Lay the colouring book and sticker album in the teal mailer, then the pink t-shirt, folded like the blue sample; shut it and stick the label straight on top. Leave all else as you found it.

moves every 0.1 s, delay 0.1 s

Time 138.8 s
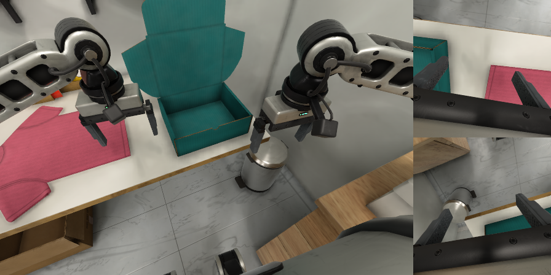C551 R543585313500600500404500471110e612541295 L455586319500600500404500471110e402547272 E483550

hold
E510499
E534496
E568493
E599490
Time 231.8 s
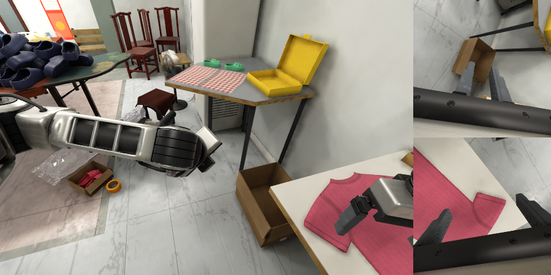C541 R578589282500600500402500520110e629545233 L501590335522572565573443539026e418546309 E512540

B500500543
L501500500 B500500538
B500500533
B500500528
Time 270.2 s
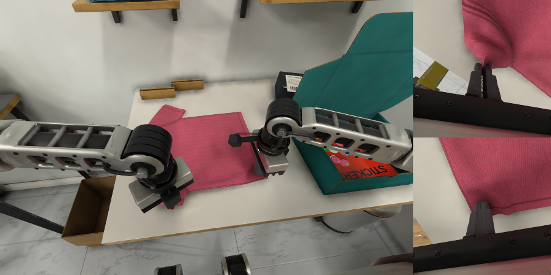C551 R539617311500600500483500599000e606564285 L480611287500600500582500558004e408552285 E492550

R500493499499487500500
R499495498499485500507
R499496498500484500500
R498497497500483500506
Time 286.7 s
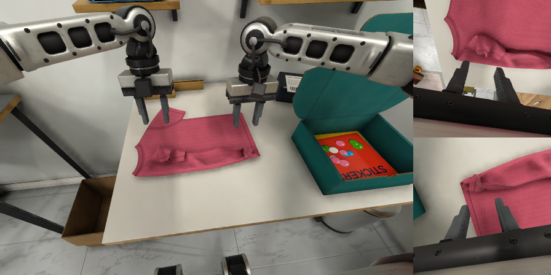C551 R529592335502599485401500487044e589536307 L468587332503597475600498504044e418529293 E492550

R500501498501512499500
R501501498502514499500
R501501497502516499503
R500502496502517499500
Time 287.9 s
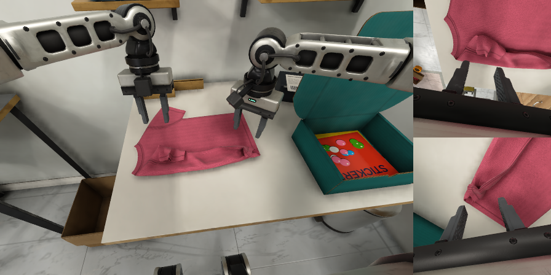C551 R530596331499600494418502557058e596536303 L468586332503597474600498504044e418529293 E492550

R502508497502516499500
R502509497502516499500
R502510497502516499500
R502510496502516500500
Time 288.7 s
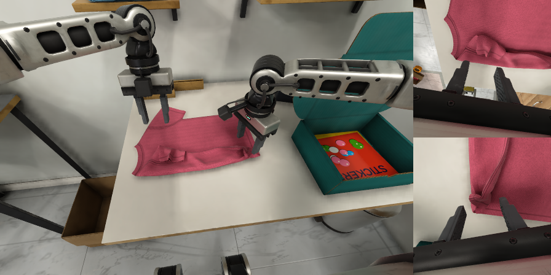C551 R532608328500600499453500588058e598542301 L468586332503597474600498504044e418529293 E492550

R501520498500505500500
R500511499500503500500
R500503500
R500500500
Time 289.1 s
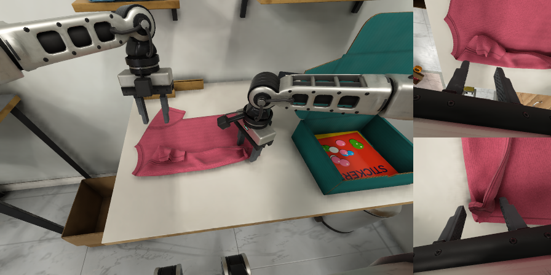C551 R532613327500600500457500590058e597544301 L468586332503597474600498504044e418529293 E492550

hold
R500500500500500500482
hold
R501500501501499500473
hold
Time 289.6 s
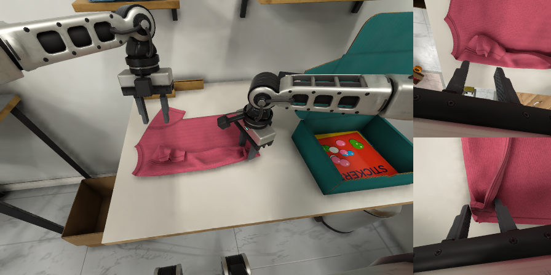C551 R532613328500600500457500590022e598544301 L468586332503597474600498504044e418529293 E492550

R501500500500500500500
R500500500
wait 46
R500500500500500500490
R500500500500500500490
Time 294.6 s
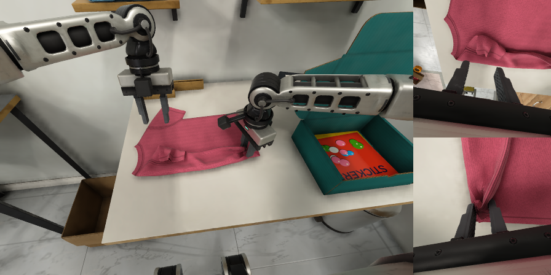C551 R532613328500600500457500590022e598544301 L468586332503597474600498504044e418529293 E492550

R500500500500500500492
hold
hold
hold
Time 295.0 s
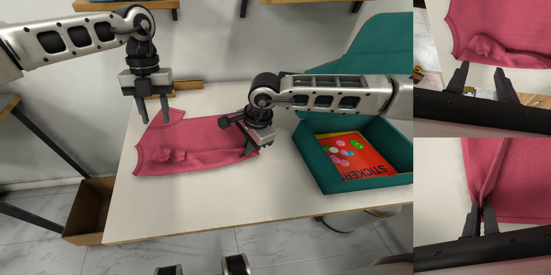C551 R532613328500600500457500590008e598544301 L468586332503597474600498504044e418529293 E492550

R500500500500500500495
hold
hold
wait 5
R501497499500503500500
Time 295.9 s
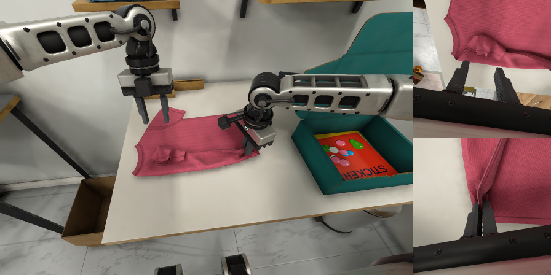C551 R532613328500600500457500590004e598544301 L468586332503597474600498504044e418529293 E492550

R503494498500506500500
R504491496500507500500
R504491494500509500500
R504494492500510500500
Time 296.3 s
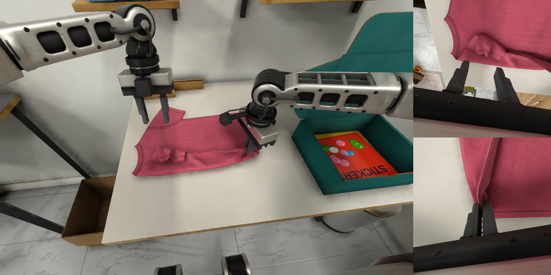C551 R533610326500600500465499594004e599543300 L468586332503597474600498504044e418529293 E492550

R504497491499510500500
R504499491499510500500
R504500490500510500500
R504501489500511499500
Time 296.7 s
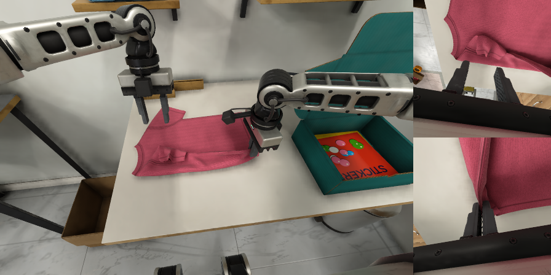C551 R535609322500600500480500598004e602543298 L468586332503597474600498504044e418529293 E492550

R504502488500510500500
R503502489500508500500
R502502491500507500500
R501501495
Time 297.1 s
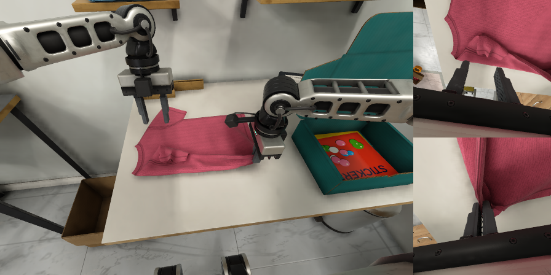C551 R537610317500600500495500600004e605544295 L468586332503597474600498504044e418529293 E492550

hold
R500500500
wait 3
R500500500499501500500
hold
R500500501499502500500
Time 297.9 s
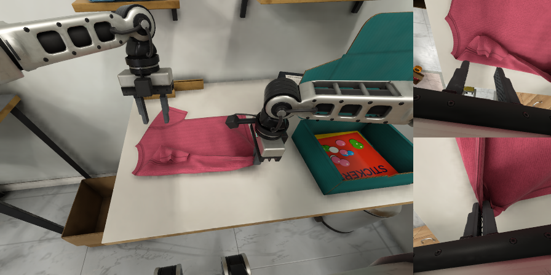C551 R537610317500600499496501600004e605544295 L468586332503597474600498504044e418529293 E492550

hold
R500500501499502499500
R500500501
R500500502499502500500
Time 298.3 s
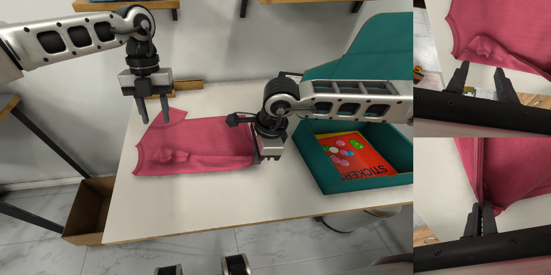C551 R537610317500600498499502600004e604544296 L468586332503597474600498504044e418529293 E492550

R500500501499502500500
R500500501499503500500
R500501501498503499500
R500501501498502499500e497497503
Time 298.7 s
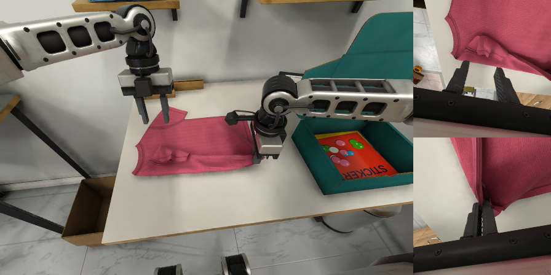C551 R537610318500600497502503600004e604544296 L468586332503597474600498504044e418529293 E492550

R500500502499502500500
R499499502499503500500
R499500501498503500500
R500500502498503499500
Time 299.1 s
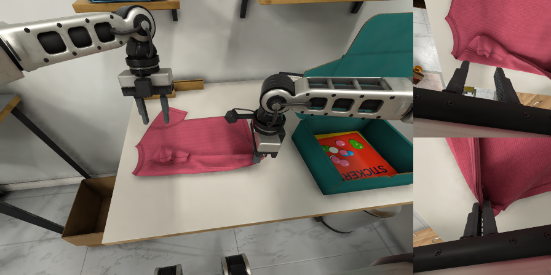C551 R537611318501600494505506600004e603543297 L468586332503597474600498504044e418529293 E492550

R500500502499503499500
R499500502499503500500
R500501501498502500500
R500501501498502500500
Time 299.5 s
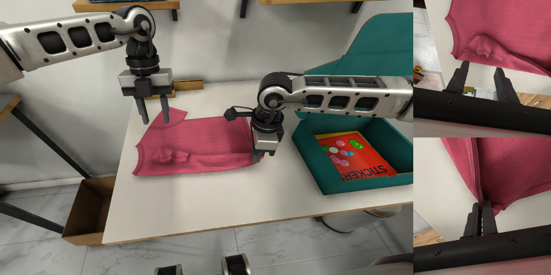C551 R536611319502600492510508599004e602544298 L468586332503597474600498504044e418529293 E492550

R500500502499503500500
R500500502499503499500
R499500501498503499500
R499500501
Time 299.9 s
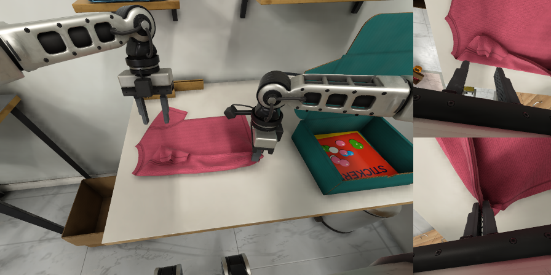C551 R536611320502599490513510599004e601544298 L468586332503597474600498504044e418529293 E492550

R500500501499502500500
R500501502498503500500
R500501502498503499500
R500501501498503499500
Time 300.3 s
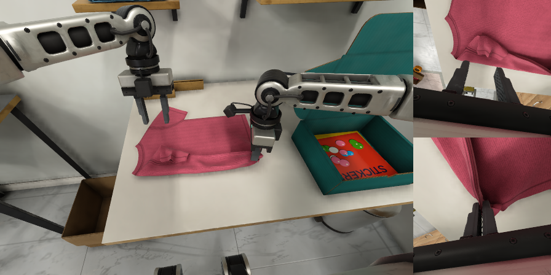C551 R536611320502599487517513598004e600544299 L468586332503597474600498504044e418529293 E492550

R500500501499503500500
R500500502499503500500
R500501502498503499500
R499501501
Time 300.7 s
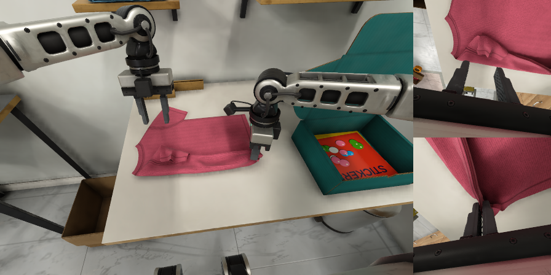C551 R536611321502599485521514597004e600544299 L468586332503597474600498504044e418529293 E492550

R499501501499502499500
R500501501499503499500
R500501501498503499500
R500501502498503499500
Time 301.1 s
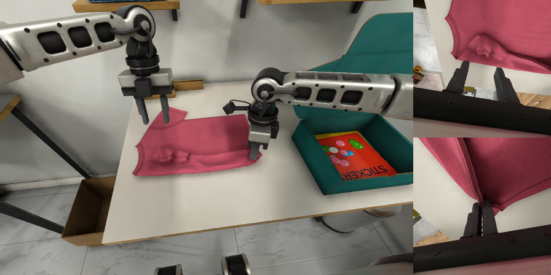C551 R536612322503598483525516596004e598545300 L468586332503597474600498504044e418529293 E492550

R500501502
R500501501499502500500
R499501501499503499500
R499502502498503499500
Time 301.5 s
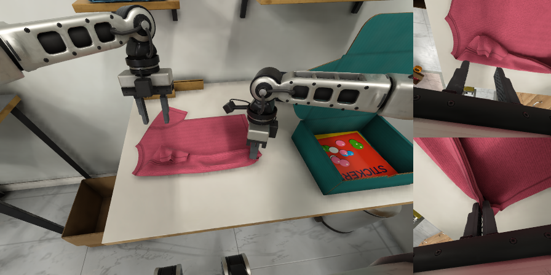C551 R536612322503598480528518594004e597545301 L468586332503597474600498504044e418529293 E492550

R500502502498503499500
R500501501499503500500
R500501501499503500500
R500502502498503499500
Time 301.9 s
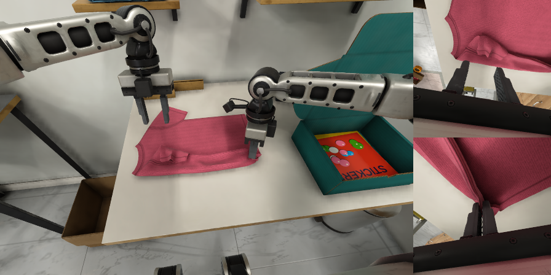C551 R536613323503598478533520592004e596545301 L468586332503597474600498504044e418529293 E492550

hold
R500502501499502499500
R500502502499503499500
R500501502499503499500
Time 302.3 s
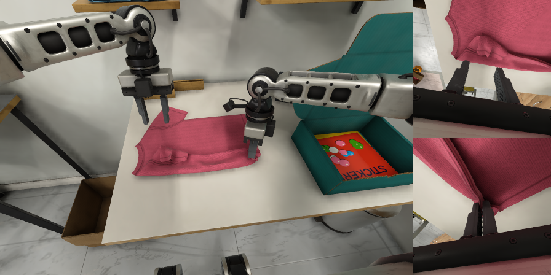C551 R536613324504597476536521591004e595546302 L468586332503597474600498504044e418529293 E492550

R499501501499502500500
R499501501499502500500
R500501501499502499500
R500501501499502499500
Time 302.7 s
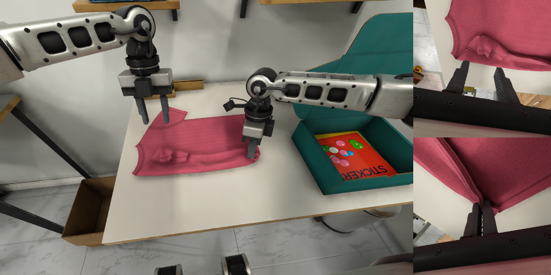C551 R535614324503597474539522589004e594546302 L468586332503597474600498504044e418529293 E492550

R500501501
R500501501499501500500
R500501500499501500500
hold
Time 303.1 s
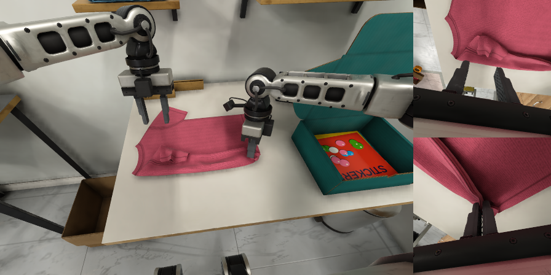C551 R535614325504596473541523588004e594547303 L468586332503597474600498504044e418529293 E492550

R500500501500501500500
R500500501
hold
hold
R500500501503498501510
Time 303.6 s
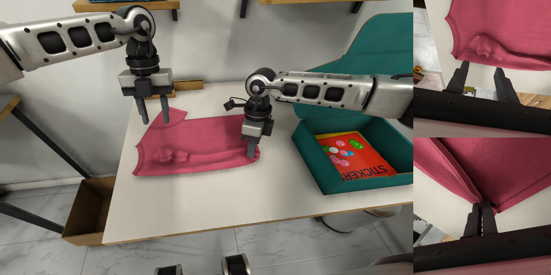C551 R535614325503596473542523588004e594547303 L468586332503597474600498504044e418529293 E492550

R500499502506496501516
R501499504507497501500
R502499506508499501510
R502499508509500501500
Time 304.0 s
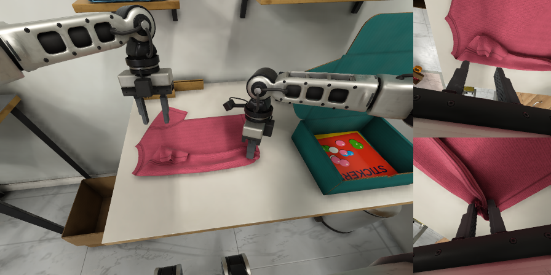C551 R535614326503598480539517591020e595546302 L468586332503597474600498504044e418529293 E492550

R502498508509500502506
R502498508509500501500
R501499509509500501500
R500500508509500501500
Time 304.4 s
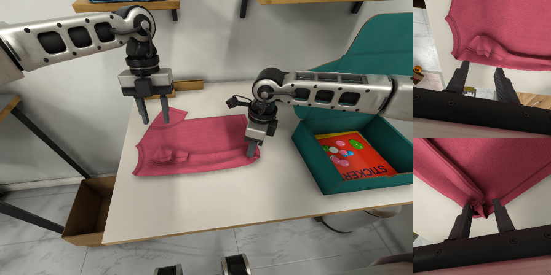C551 R536613329501600494538505592036e598545300 L468586332503597474600498504044e418529293 E492550

R499500507509500501500
R499500506508500501500
R499501505507500501500
R499503503506500501500
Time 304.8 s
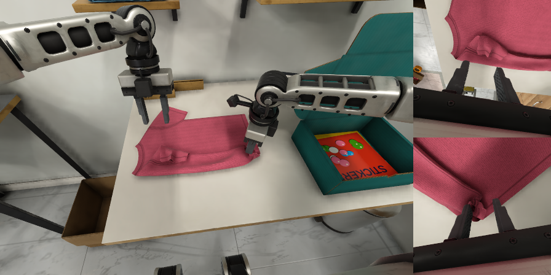C551 R536613333499600508538493592036e601545298 L468586332503597474600498504044e418529293 E492550

R500503503504500501500
R500502502502500501500
hold
hold
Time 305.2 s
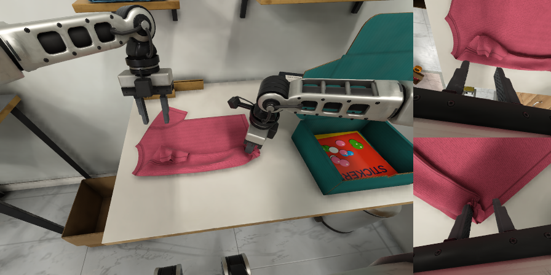C551 R536615334498599514538488592036e601546298 L468586332503597474600498504044e418529293 E492550

hold
R500501500
R501503499500501499500
R501504499
R500505500
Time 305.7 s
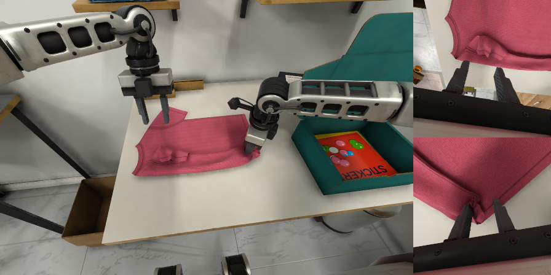C551 R536615334499599514539488591036e601546298 L468586332503597474600498504044e418529293 E492550

R500505500
R500504500
R500504500
R500505500
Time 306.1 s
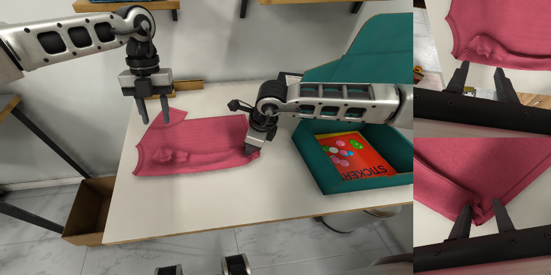C551 R536617334499599514539488591036e601547298 L468586332503597475600498504044e418529293 E492550

R500500500
hold
hold
hold
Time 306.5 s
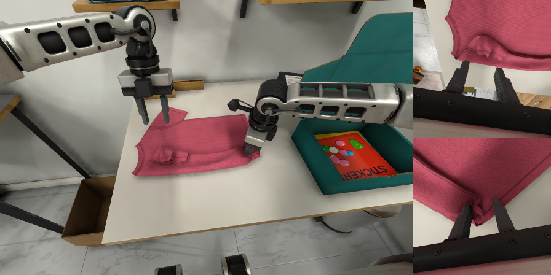C551 R536617334499599513539488591036e601547298 L468586332503597474600498504044e418529293 E492550

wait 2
L500500501500502500500
L500501502501505499500
R500501500499500500500 L500501503501507499500
L500502503501509499500
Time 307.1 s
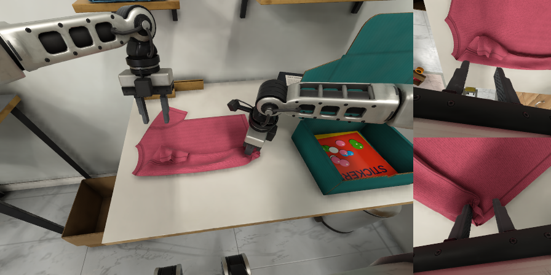C551 R536617334499599513539488591036e601547298 L468587333503597475600497499044e418529293 E492550

R500501501499500500500 L501503504502511499500
R500501500499500500500 L500503504503512499500
R500501500498500500500 L500504505503513499500
L500505505502514498500
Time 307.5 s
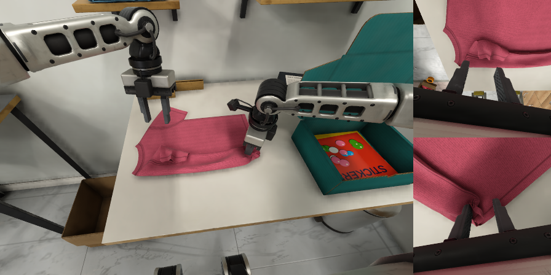C551 R536617334499599511539490592036e600547298 L468588334500598478598496482044e420530294 E492550

R500501500499500500500 L500505506502515498500
R500501500498500500500 L501506506503515498500
R500501500498500500500 L501507505503514499500
R500501500498500500500 L500507505503514499500
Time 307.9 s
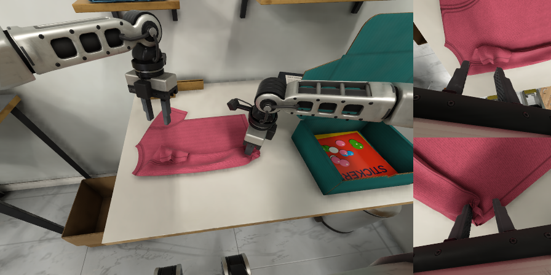C551 R536617334499600509539492592036e600547298 L468590337499598481593494463044e420531294 E492550

L500507505502515498500
R500502500498500499500 L500508505502515498500
L501509505503515498500
R500501500498500500500 L501509505503515499500
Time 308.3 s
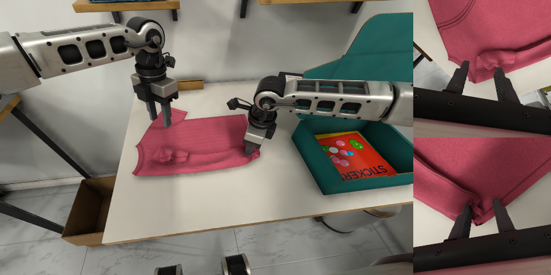C551 R536617334499600506539495592036e599547299 L469593339497599485582494442044e421532294 E492550

R500501500498500500500 L500509505503514499500
L500510505503514498500
R500501500498500500500 L500510505502515498500
L501510505502515498500
